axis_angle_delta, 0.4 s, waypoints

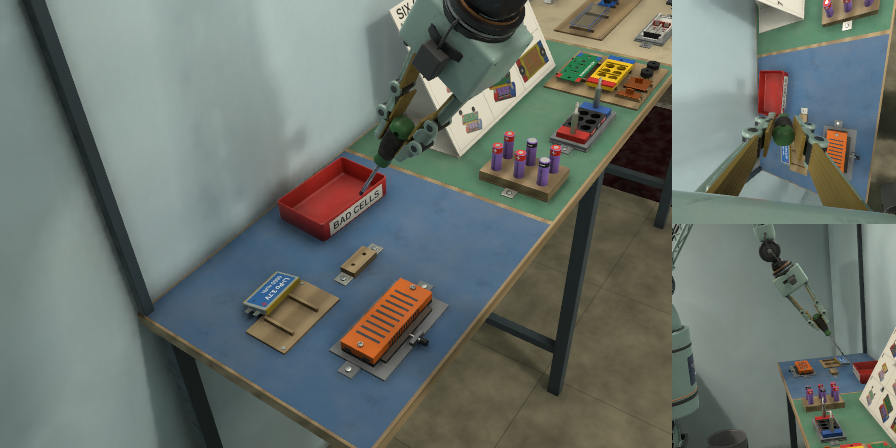R 669 -89 236, 51 -5 -86, -85 12 -51, 32. Base. Camera 186 601 771, 52 -58 -63, -78 -61 -8

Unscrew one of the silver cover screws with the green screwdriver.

position: -3.8 5.5 0.7; rotation: 0.10 0.99 -0.01 17.8; gripper: 0.0
base: 0.0 0.0 0.0
